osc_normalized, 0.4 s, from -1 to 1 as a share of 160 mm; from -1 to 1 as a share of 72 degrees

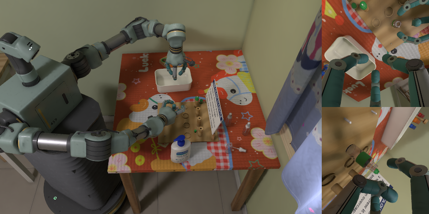R 471 377 83, 2 91 -41, 1 41 91, 48, tips 0 29 103, 29 17 147, -30 16 147. L 418 473 214, 0 0 -100, 36 -93 0, 32, tips 0 24 146, 21 -12 146, -21 -12 146. Base. Camera 828 -375 1102, -32 55 -77, 88 48 -3

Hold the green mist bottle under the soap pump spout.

[0.000, 0.000, 0.000, 0.000, 0.000, 0.000, 0.32, 0.000, 0.000, 0.000, 0.000, 0.000, 0.000, 0.000, 0.000, 0.000, 0.353, -0.588, 0.068, 0.005, 0.004, -0.197, 0.56, 0.000, 0.000, 0.000, 0.000, 0.000, 0.000, 0.000, 0.000, 0.000, 0.000, 0.000, 0.000]
